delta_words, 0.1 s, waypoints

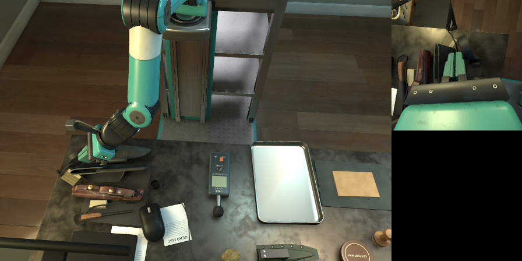R -314 803 450, -71 68 -16, -22 1 98, 2. Camera 855, 1 83 56, 100 -1 0

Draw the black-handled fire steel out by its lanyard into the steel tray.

R left 11 near 3 tipaway 4 ccw 1 tipleft 1 close 2
